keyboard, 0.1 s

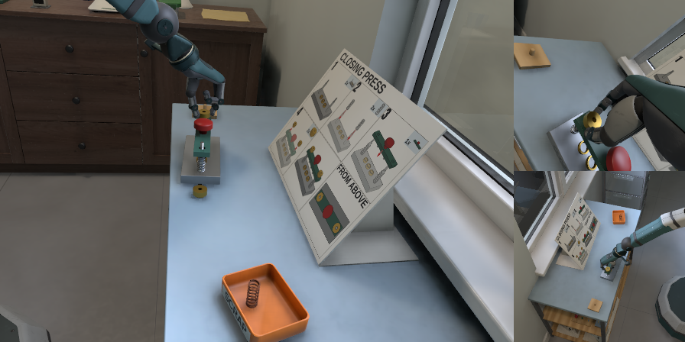R -81 403 924, 0 100 0, 87 0 49, 15, tips 13 24 124, 16 64 125, 7 44 71. Camera 502, 5 51 86, 99 -10 0

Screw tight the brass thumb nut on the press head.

> z5 thumb 0 -1 0 index 0 2 0
